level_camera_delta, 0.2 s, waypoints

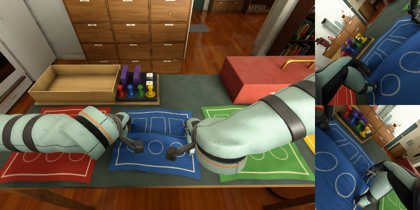R 94 390 208, 0 100 1, 5 -1 100, 60, tips 13 1 104, 18 72 105, 4 75 105. L -96 390 228, 0 100 2, -4 2 -100, 26, tips 12 -21 104, 18 -59 104, 3 -60 105. Base. Head 0 28. Camera 402, 0 75 67, 100 0 0

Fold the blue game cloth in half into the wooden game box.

R500502500500500500482t501516500i500490500m500495501 L500504501500500500474t504473490i500516496m500511497 B500500500
